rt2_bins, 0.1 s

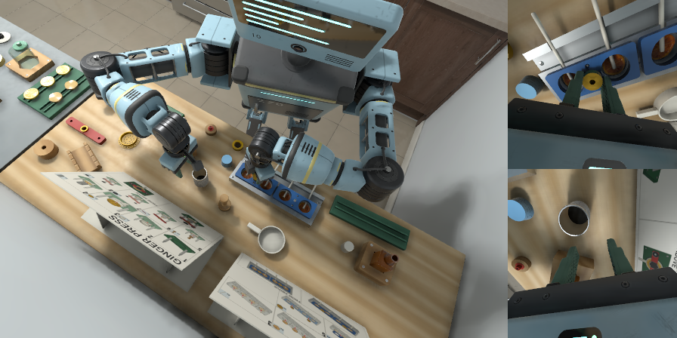R 406 -277 103, 0 0 -100, 94 -33 0, 46. L 362 -44 56, 1 0 -100, 82 57 1, 29. Base. Camera 752 -49 888, -45 -1 -89, -19 98 8

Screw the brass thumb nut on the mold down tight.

0 128 128 128 128 128 128 148 128 128 128 128 128 91 255 128 128 128
